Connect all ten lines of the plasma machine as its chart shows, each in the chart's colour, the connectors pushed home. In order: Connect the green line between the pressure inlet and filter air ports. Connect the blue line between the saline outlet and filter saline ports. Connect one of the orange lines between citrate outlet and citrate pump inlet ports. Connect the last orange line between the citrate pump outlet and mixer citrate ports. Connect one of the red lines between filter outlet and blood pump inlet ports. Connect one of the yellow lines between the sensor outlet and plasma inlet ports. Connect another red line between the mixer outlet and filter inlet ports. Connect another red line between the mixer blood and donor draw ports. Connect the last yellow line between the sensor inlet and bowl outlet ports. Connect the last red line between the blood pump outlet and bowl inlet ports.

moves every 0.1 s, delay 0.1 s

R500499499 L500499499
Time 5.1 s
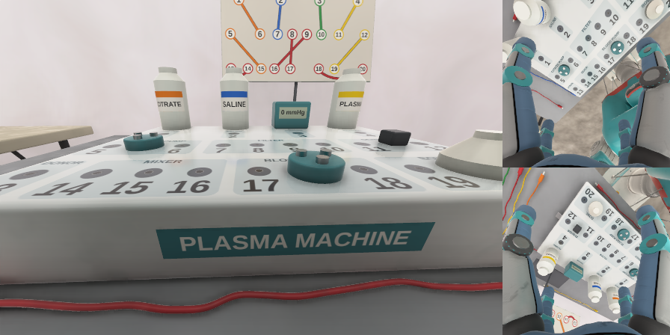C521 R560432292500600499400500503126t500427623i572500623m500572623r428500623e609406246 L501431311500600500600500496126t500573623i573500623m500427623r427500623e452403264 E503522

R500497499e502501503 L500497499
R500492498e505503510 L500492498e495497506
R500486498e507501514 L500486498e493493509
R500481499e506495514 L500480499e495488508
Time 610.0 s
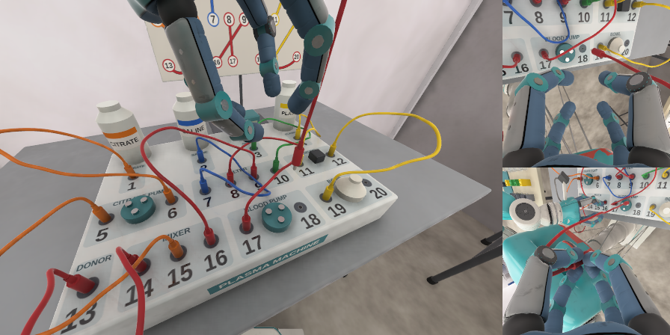C540 R538450300443579476579543456006t500486622i504500622m500506622r486500621e617413258 L504512286541590517531469590042t500528623i527500623m500472623r472500623e426419284 E500541

Rt499510495r517504490
Rt499510494r517504490
Rt499510494r517504490
Rt499510494r517504490
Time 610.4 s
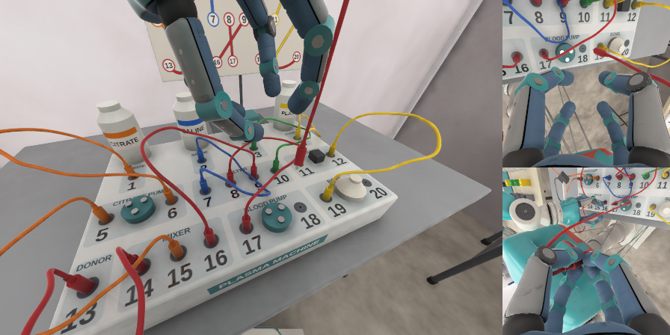C540 R538450300443579476579543456006t500486622i504500622m500506622r486500621e617413258 L504512286541590517531469590042t500528623i527500623m500472623r472500623e426419284 E500541

Rt499510495r517504490
Rt499510495r517504490
Rt499510495r517504490
Rt499510495r517504490
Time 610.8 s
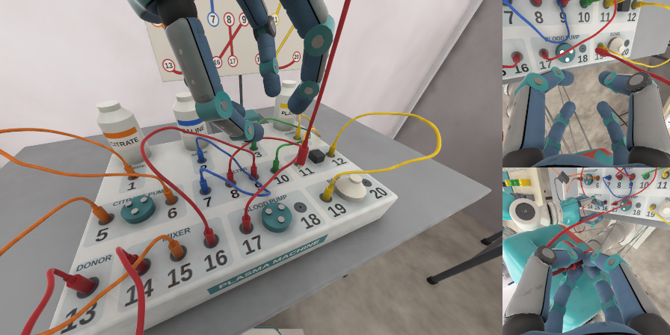C540 R538450300443579476579543456006t500486622i504500622m500506622r486500621e617413258 L504512286541590517531469590042t500528623i527500623m500472623r472500623e426419284 E500541

Rt499510495r517504490
Rt499510494r517504490
Rt499510494r517504490
Rt499510494r517504490
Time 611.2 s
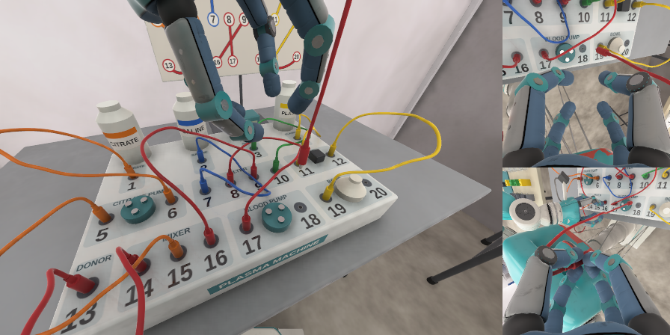C540 R538450300443579476579543456006t500486622i504500622m500506622r486500621e617413258 L504512286541590517531469590042t500528623i527500623m500472623r472500623e426419284 E500541

Rt499510495r517504490
Rt499510495r517504490
Rt499510495r517504490
Rt499510495r517504490
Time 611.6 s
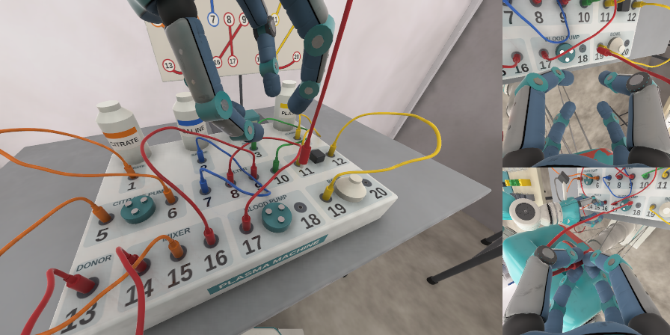C540 R538450300443579476579543456006t500486622i504500622m500506622r486500621e617413258 L504512286541590517531469590042t500528623i527500623m500472623r472500623e426419284 E500541

Rt499510495r517504490 L500499500
Rt499510494r517504490 L503504502501500499500
Rt499510494r517504490 L507511505502500497500
Rt499510494r517504490 L512520510503499495500e504528517
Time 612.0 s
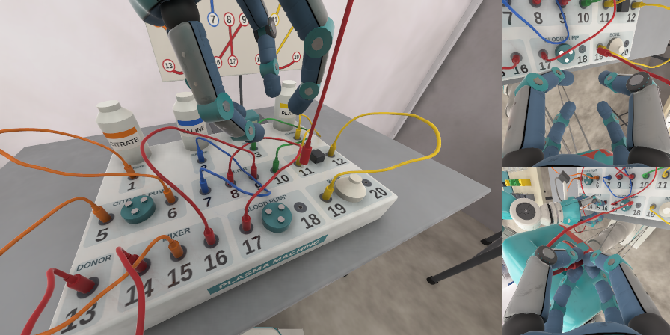C540 R538450300443579476579543456006t500486622i504500622m500506622r486500621e617413258 L504513287541589517531468590042t500528623i527500623m500472623r472500623e427420285 E500541

Rt499510495r517504490 L516528515503499493500t500497500i498500500m500502500r503500500e504541521
Rt499510495r517504490 L518530516503500492500t500496499i495500499m500505499r506500498e503546521
Rt499510495r517504490 L519527515503500493500t500498500i499500500m500501500r502500500
Rt499510495r517504490 L517520511503500496500t500497499i497500499m500503499r504500499
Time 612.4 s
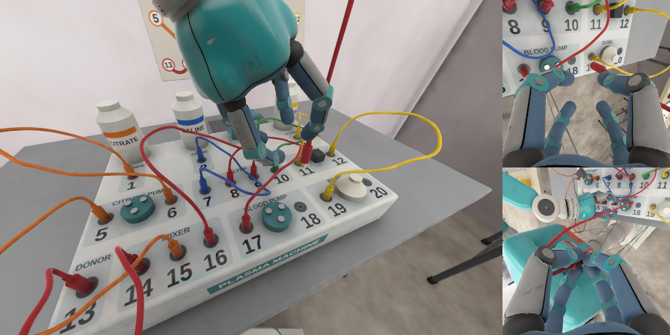C540 R538450300443579476579543456006t500486622i504500622m500506622r486500621e617413258 L511524293549584521527462588038t500525623i526500623m500474623r475500623e428435293 E500541

Rt499510495r517504490 L514514506t500491496i487500495m500512495r513500495
Rt499510495r517504490 L511508504t500499500i499500500m500501500r501500500
Rt499510494r517504490 L509504503t500493498i490500497m500510497r510500497
Rt499510494r517504490 L506502501500500499500t500504503i505500503m500496503r494500503
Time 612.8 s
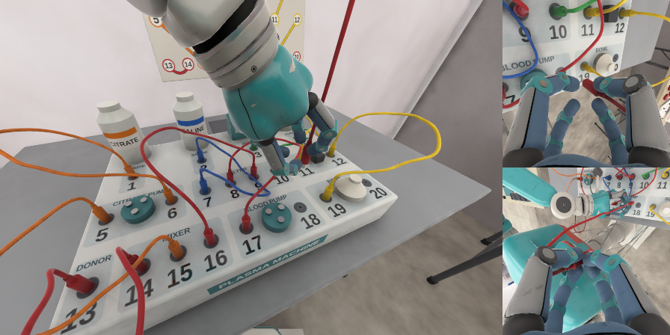C540 R538450300443579476579543456006t500486622i504500622m500506622r486500621e617413258 L518532297552582523526459588025t500519621i518500620m500481620r483500620e432446296 E500541

Rt499510494r517504490 L504501501t500503502r495500502
Rt499510495r517504490
Rt499510495r517504490
Rt499510495r517504490 L500499499t500501500
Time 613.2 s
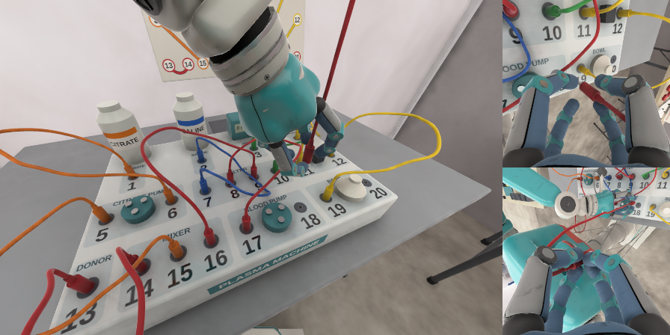C540 R538450300443579476579543456006t500486622i504500622m500506622r486500621e617413258 L520533298553582523525459588031t500522623i522500623m500478623r478500623e433448297 E500541

Rt499510495r517504490
Rt499510495r517504490
Rt499510494r517504490
Rt499510494r517504490 Lt500498499i497500499m500503499r502500499
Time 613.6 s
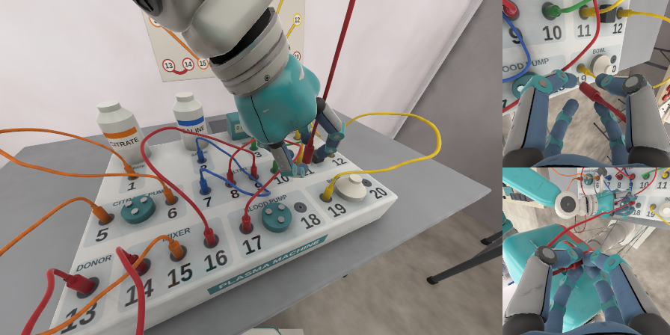C540 R538450300443579476579543456006t500486622i504500622m500506622r486500621e617413258 L520533298553582523525459588033t500523623i523500623m500477623r477500623e433448297 E500541

Rt499510494r517504490 L502499501t500488495i483500492m500517492r516500493
Rt499510495r517504490 L504499502t500495500i495500500m500505500r504500500
Rt499510495r517504490 Li498500501m500502501r501500501
Rt499510495r517504490 Lt500500502i502500503m500498503r499500503
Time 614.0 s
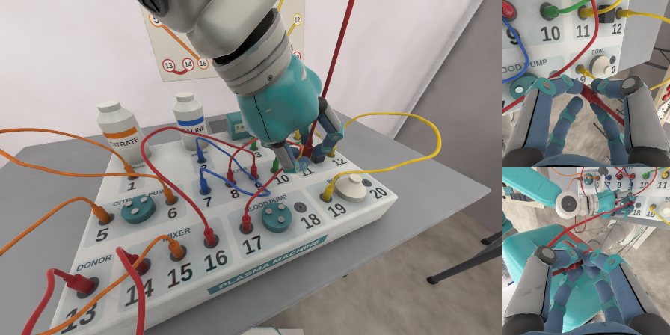C540 R538450300443579476579543456006t500486622i504500622m500506622r486500621e617413258 L520533299553582523525459588016t500516621i513500620m500487620r486500620e434448297 E500541

Rt499510495r517504490 Lt500497501i498500502m500502502r502500502
Rt499510495r517504490 Lt500496501i497500501r503500501
Rt499510495r517504490 Lt500493497i490500495m500510495r510500495
Rt499510494r517504490 Lt500478486i469500478m500531478r531500478
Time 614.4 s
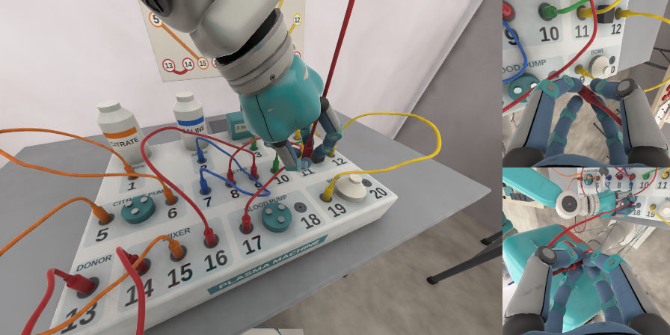C540 R538450300443579476579543456006t500486622i504500622m500506622r486500621e617413258 L521533299553582523525459588016t500515623i515500624m500486624r485500623e434448297 E500541

Rt499510494r517504490 Lt500472478i463500466m500537466r537500467
Rt499510494r517504490 Lt500478485i470500477m500530477r529500478
Rt499510495r517504490 Lt500481487i473500480m500527480r526500481
Rt499510495r517504490 Lt500482489i474500482m500526482r525500483
